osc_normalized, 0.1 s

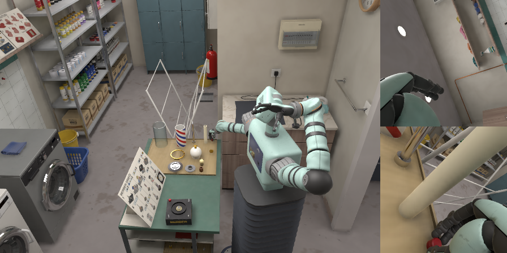R 126 -737 884, 0 -1 -100, 43 -90 1, 11, tips 13 28 105, 20 51 106, 5 53 105. L 152 256 1711, 81 55 -21, -58 69 -44, 81, tips 13 10 103, 18 -89 104, 3 -90 105. Base. Camera 545 1124 2340, -11 -81 -57, -98 17 -6

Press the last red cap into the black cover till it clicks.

[0.000, 0.000, 0.000, 0.000, 0.000, 0.000, 1.00, -0.001, -0.011, -0.002, 0.001, 0.006, -0.003, 0.000, -0.006, 0.001, 0.000, 0.000, 0.000, 0.000, 0.000, 0.000, -1.00, 0.000, 0.000, 0.000, 0.000, 0.000, 0.000, 0.000, 0.000, 0.000, 0.000, 0.000, 0.000]
